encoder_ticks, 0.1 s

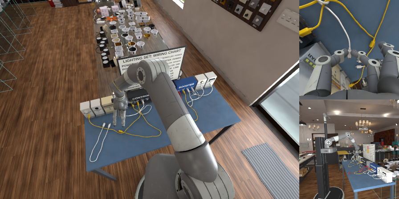R joints -28 65 17 80 -25 50 -146, 505 415 74, -16 5 -99, -99 3 16, 5, tips 0 -14 175, 30 94 176, 0 14 177, -30 98 175. Torso joints 929. Base. Head 5 54. Camera 13 164 969, 58 5 -81, 9 -100 0
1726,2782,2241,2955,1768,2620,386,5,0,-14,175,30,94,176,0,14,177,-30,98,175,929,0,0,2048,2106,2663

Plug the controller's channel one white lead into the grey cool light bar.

1762,2797,2254,2935,1825,2647,441,0,0,6,165,30,94,176,0,-19,159,-30,98,175,929,0,0,2048,2106,2663
